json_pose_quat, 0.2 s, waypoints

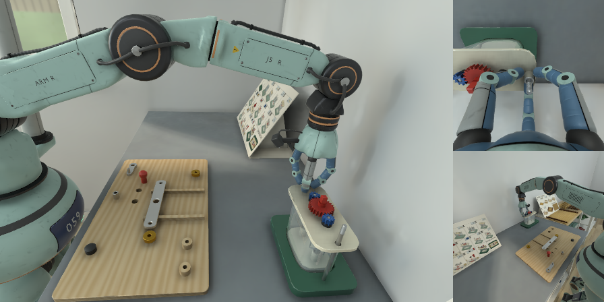R 685 -53 147, 0 0 -100, 51 86 0, 19, tips 0 -17 146, 16 9 146, -15 9 146. Base. Camera 439 -499 492, 9 86 -49, 100 -8 4
{"arm": {"position": [0.685, -0.053, 0.147], "rotation": [0.001, 0.264, 0.965, -0.002], "gripper": 0.019, "thumb": [0.000, -0.017, 0.146], "index": [0.016, 0.009, 0.146], "middle": [-0.015, 0.009, 0.146]}, "base": [0.000, 0.000, 0.000]}

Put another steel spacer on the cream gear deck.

{"arm": {"gripper": 0.026, "thumb": [0.000, -0.021, 0.146], "index": [0.018, 0.011, 0.146], "middle": [-0.018, 0.010, 0.146]}}
